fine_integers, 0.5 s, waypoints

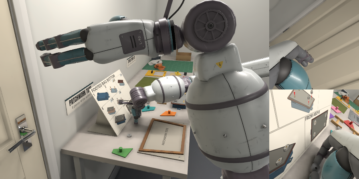R 901 -303 -1, 0 0 -100, 18 -98 0, 8, tips 24 36 133, 27 76 135, 9 54 86. L 839 366 588, 89 -45 -9, -43 -88 19, 119, tips 21 14 152, 30 -130 154, 6 -130 154. Base. Camera 608 736 636, 26 -89 -36, -96 -28 -1
90067,-30251,-123,-31283,-2855,-22,808,2382,3643,13282,2651,7600,13460,902,5382,8610,83876,36590,58788,20199,-2798,17631,11900,2142,1353,15194,2994,-12963,15359,579,-13014,15447,0,0,0

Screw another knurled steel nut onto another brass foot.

90132,-30325,679,-31281,-2853,-14,0,2479,3944,13184,2652,7328,13375,902,5479,8181,83896,36586,58767,20202,-2798,17628,11900,2134,1348,15194,2994,-12955,15362,577,-13005,15450,-8,-6,-1
